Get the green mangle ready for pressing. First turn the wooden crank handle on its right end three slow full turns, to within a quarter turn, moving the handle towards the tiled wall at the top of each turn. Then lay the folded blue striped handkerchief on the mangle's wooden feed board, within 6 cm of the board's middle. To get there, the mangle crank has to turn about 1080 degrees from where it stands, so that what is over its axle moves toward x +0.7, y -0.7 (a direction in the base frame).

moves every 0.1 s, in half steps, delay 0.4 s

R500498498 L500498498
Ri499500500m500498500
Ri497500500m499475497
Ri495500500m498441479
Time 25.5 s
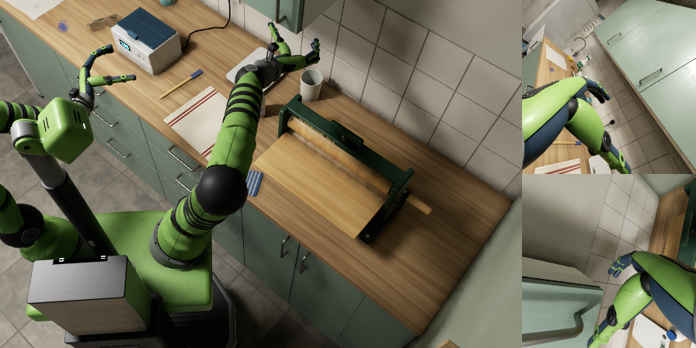C559 R523749514506509599591540491118t515472641i523610644m506610644e481716370 L397773507579503561561502421118t515527641i523390644m506390644e317711407

Ri493500500m500431451 L498500498
Rm502451448
Rm502480460
hold
Rm500499492
Rt500501500i500499500
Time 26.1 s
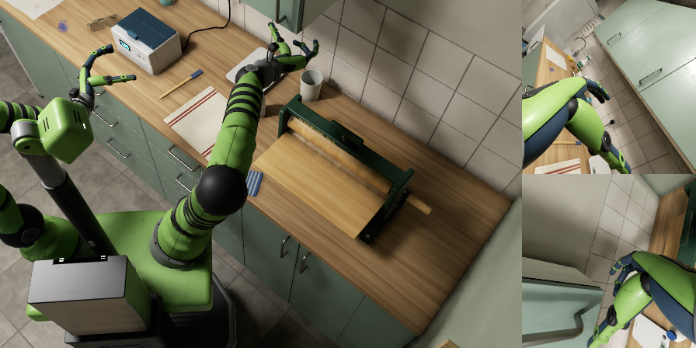C559 R523749514506509599591540491089t515472641i517610644m505543610e481716370 L397772507579503561561502421118t515527641i523390644m506390644e317711407

R499504488500502502500t500506502i500494500
R500514471501504506500t500511502i500488500
R505528446501510512500t500511504i500488500
R511544420502514520500t500512501i500488500
R519554398501518524500t500510500i500488500
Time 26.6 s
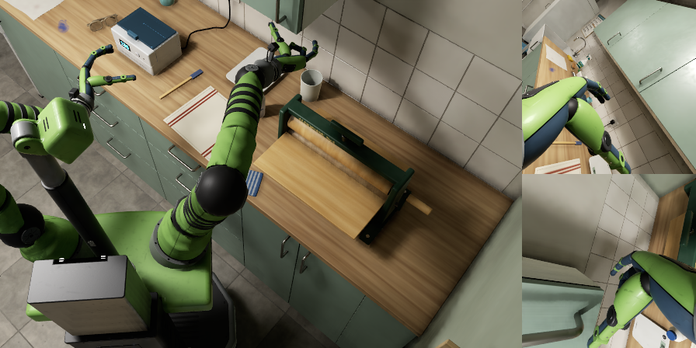C559 R523749514506509599591540491083t515473641i515610644m506533581e481716370 L397773507579503561561502421118t515527641i523390644m506390644e317711407

R528560384502522528500t500506498i500488500
R538560379502522530500t500505499i500488500
R548558379503524532500t500506501i500488500
R556554380503522532500i500488500
R560552381502524530500t500508499i500495500
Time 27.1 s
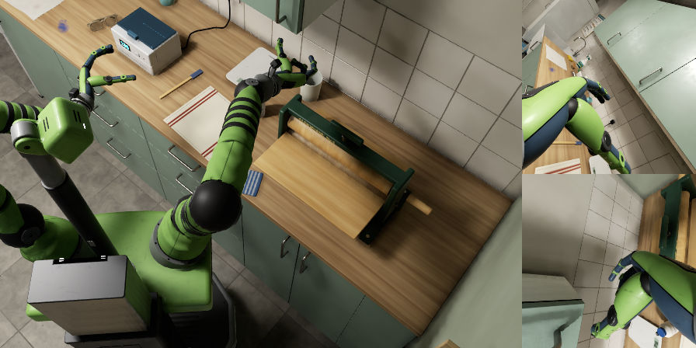C559 R526756502513509599586549485056t515491644i515590644m506533581e478718362 L397773507579503561561502421118t515527641i523390644m506390644e317711407

R565550382500524531500t500506500i500495500
R565550384500524531500t500509501
R567548383501522533500t500512502
R567548383503522532500t499503501i500495499m500500498e496554433
R567548383502522530500t499501500i500499500m500499500e500556434
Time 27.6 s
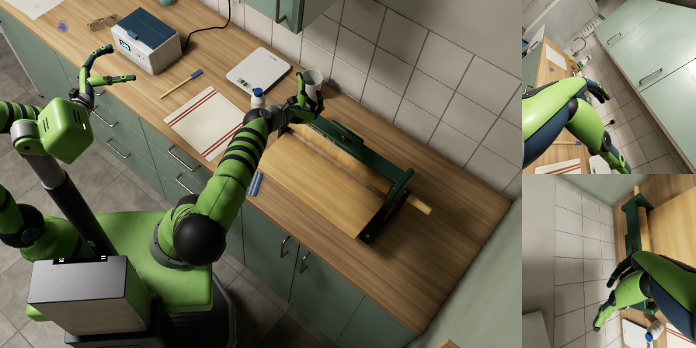C559 R536767478526510596571566474042t515497645i515575644m506533581e471725347 L397772507579503561561502421118t515527641i523390644m506390644e317711407

R567548383502524530500t499500500m500499500
R567548385502524530500t499504501i500498500m500499498
R567550385501524533500t500502500i500501500m501500500
R570550387501524533500t500504500
R573552390501524533500m500500501
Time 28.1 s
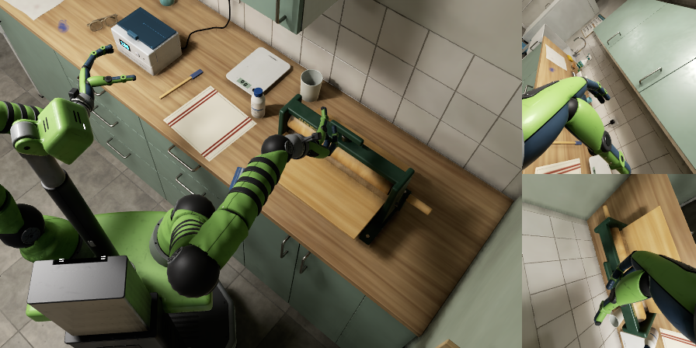C559 R550776456537515592551579466032t515504646i515570643m506534581e468734334 L397772507579503561561502421118t515527641i523390644m506390644e316711407

R578554395502524530500t499501500i500499500m500499500
R581558401503524532500t499502500i500497499m500499497
R587562410503524532500i500499500m500499500
R593566417501526533500i500502500
R599568426501526533500
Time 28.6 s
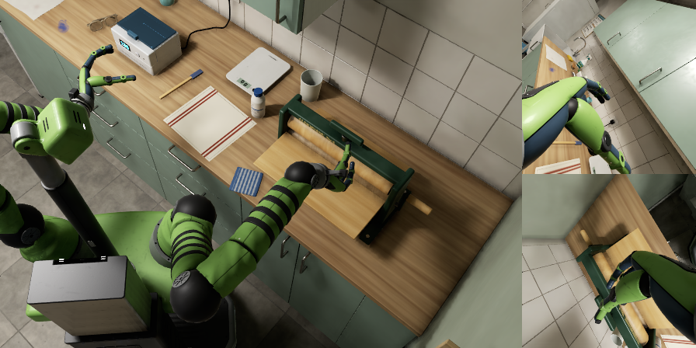C559 R564787433547523585528588461030t516507646i515571644m507535581e468744325 L397772507579503561561502421118t515527641i523390644m506390644e317711407

R602572433501526533500
R606572442501524533500
R608576452500524531500
R606574461500524529500
R601570466502522526500
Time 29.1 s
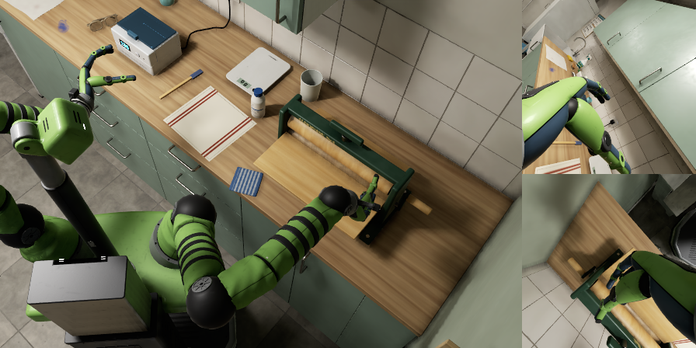C559 R582799416554532578502592461030t516508646i515572643m506535580e476748323 L397772507579503561561502421118t515527641i523390644m506390644e317711407

R584558474501518522500
R565544480502514518500
R540528487501510512500
hold
hold
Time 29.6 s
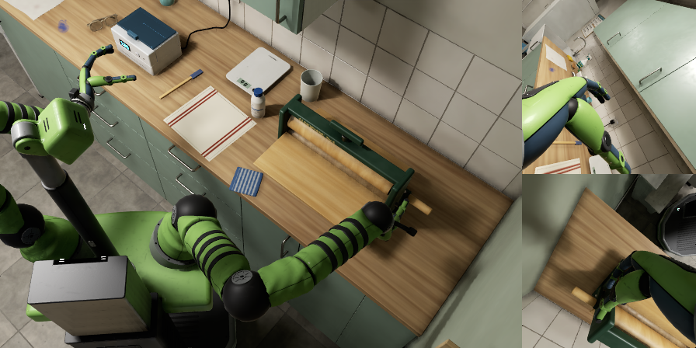C559 R602814407558542570478591464030t516508646i515572643m506535580e494751327 L397772507579503561561502421118t515527641i523390644m506390644e317711407

R500498500
hold
hold
hold
hold
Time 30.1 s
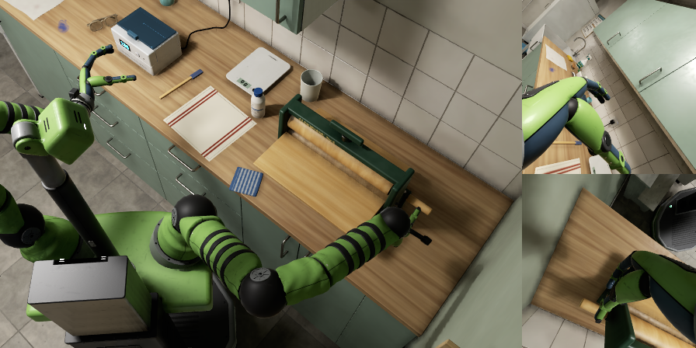C559 R609820404558545567470589466030t516508646i515572643m506535580e503755330 L397772507579503561561502421118t515527641i523390644m506390644e317711407

hold
R496496501
hold
hold
R496496501
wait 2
R507504513
R518512527
R532522544
R542530554
R546532560
R545530558
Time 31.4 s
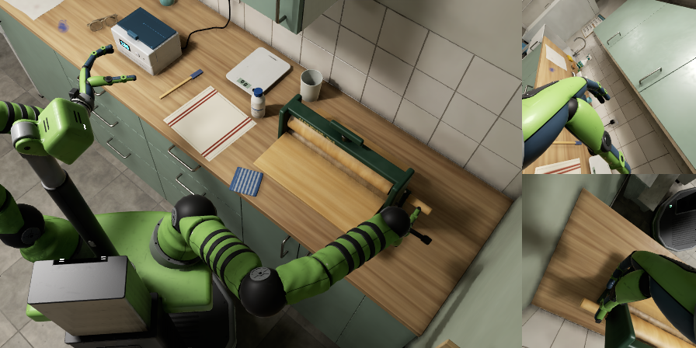C559 R610820406558545567470589466030t516508646i515572643m506535580e504755331 L397772507579503561561502421118t515527641i523390644m506390644e317711407

R540524551
R534516544
R529510539
R526506535
R524504534
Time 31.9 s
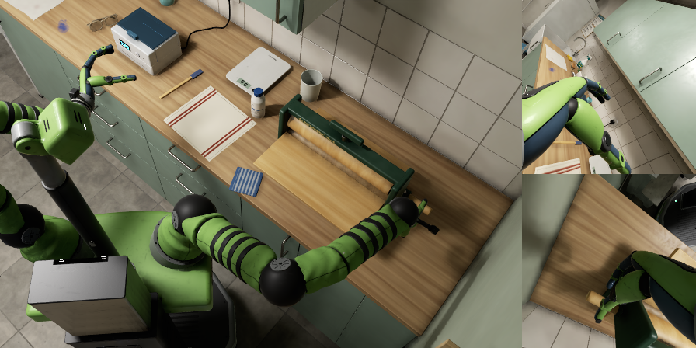C559 R619826416558545567470589466030t516508646i515572643m506535580e515758338 L397772507579503561561502421118t515527641i523390644m506390644e317711407

R523502530
R515500521
hold
hold
Rt499503500i500498500
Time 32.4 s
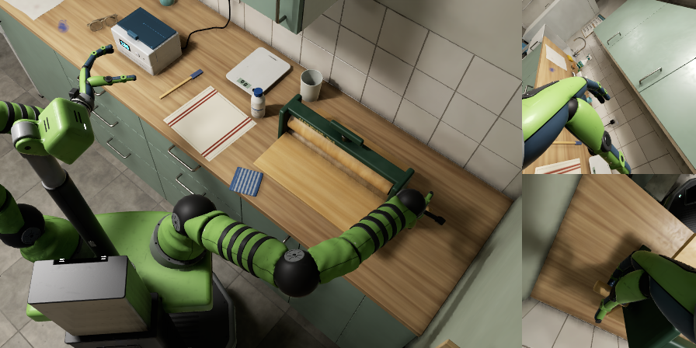C559 R624828422558545567470589466030t516508646i515572643m506535580e521760342 L397772507579503561561502421118t515527641i523390644m506390644e316711407

Rt499505500i500496500
Ri500496500
Rt499505500i500496500
Rt499505500i500496500
Rt499505500i500496500
Rt499505500i500496500
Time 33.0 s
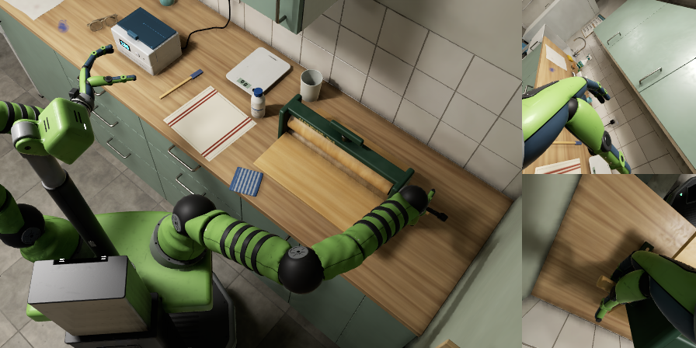C559 R626828424558545567470589466025t516511646i515569643m506535580e523760345 L397772507579503561561502421118t515527641i523390644m506390644e316711407

Rt498505500i500496500
Rt498505500i500501500
Rt499505500
Rt499505500
Rt499505500
Rt499505500
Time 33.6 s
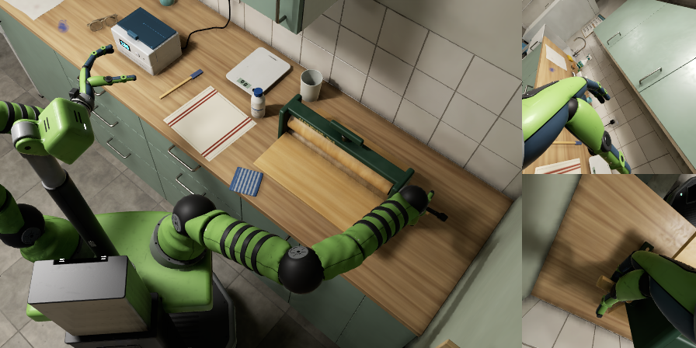C559 R626828424558545567470589466017t516518647i515564644m506535580e523760345 L397772507579503561561502421118t515527641i523390644m506390644e317711407

Rt499505500
Rt499505500
hold
Rt499504499m500499501
Rt499504499
Rt499504499
Rt499505499m500499501
Rt499505498
Rt499500499
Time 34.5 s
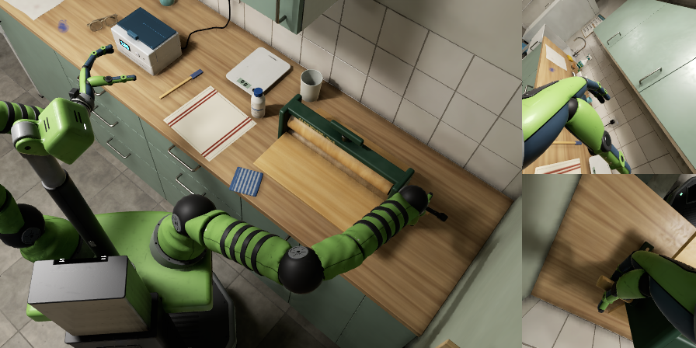C559 R626828424558545567470589466008t516527646i515566644m506535581e523760345 L397772507579503561561502421118t515527641i523390644m506390644e317711407

Rt499503499i500496499m500499500
Rt499507500i501491498m501500496
Rt499511500i501488497
Rt499512499i501490497m500500496
Rt499512499i500490497m500500496
Rm500500496
Rm500500496
Rm500500496
hold
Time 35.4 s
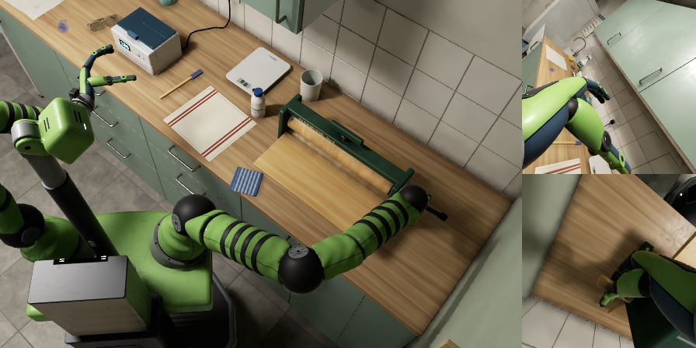C559 R626828424558546567470589466000t516534647i515562643m506535578e523760345 L397772507579503561561502421118t515527641i523390644m506390644e317711407

R498498502
R509500514m501500496
R523506530498500500500
R541520550497500503500
R553538566493500506500
R555564568491502508500m500500496
R552586562488502511500e573552583
R536604545486502511500i501494499m500500496e563554572
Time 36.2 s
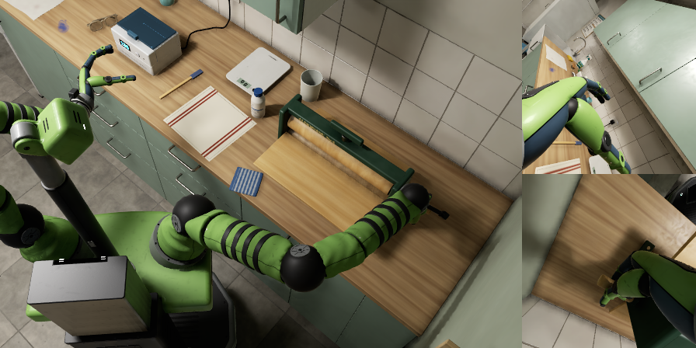C559 R627828426558546567470589465000t516535647i515562643m507535575e524761346 L397772507579503561561502421118t515527641i523390644m506390644e317711407

R522612524483502514500e552554560
R500616502483502514500i501497499m501501496e537548539
R483612479483502514500e525540519
R464602457484502512500i500497499
R450586439486502511500
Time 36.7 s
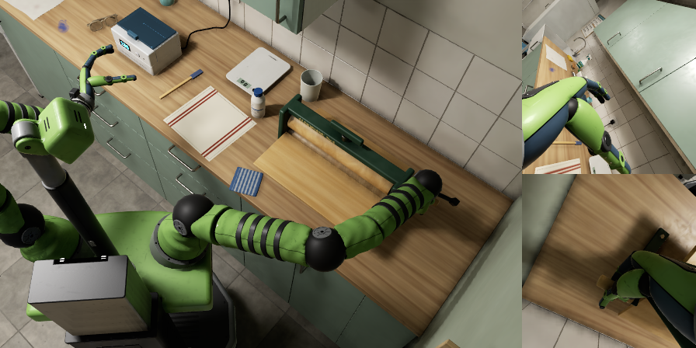C559 R638843439554556563463583458000t516532647i515558642m506534571e540771363 L397773507579503562561502421118t515527641i523390644m506390644e317712407

R437564426490502508500t500513498i500494498
R431542417493502506500i501491497
R426516412
R425492410500500500500
R428462413505500495500e426440424
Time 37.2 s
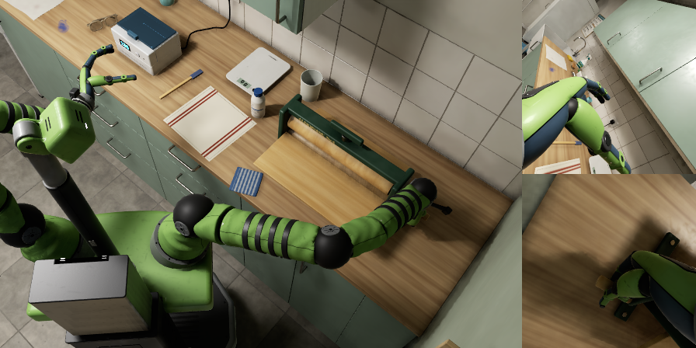C559 R633862434549566557457575450001t516533647i515563644m507535570e543776364 L397773507579503561561502421118t515527641i523390644m506390644e316711407

R434438420510500492500e416434424
R445414436514500489500t500510499i501486496m500501497
R459396452516500486500
R478382476517498484500t499505500i501480495m500501497
R496374499519498482500i502477494 L498500500
